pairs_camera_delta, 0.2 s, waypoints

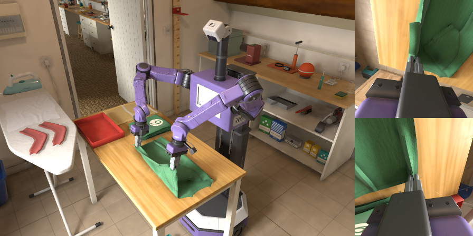R -228 151 1553, -16 91 39, -78 12 -61, 3. L -17 231 1280, -17 91 39, 78 -12 61, 5. Base. Camera 1763, 0 -86 -50

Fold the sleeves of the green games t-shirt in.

R: position x=+9 y=+3 z=+11 rotation rx=-4.6 ry=-3.4 rz=+5.7 grip=-3 | L: position x=+23 y=+14 z=+29 rotation rx=-2.7 ry=-1.8 rz=+3.0 grip=+2 | base forward=+0 left=+0 turn_left=+0.0
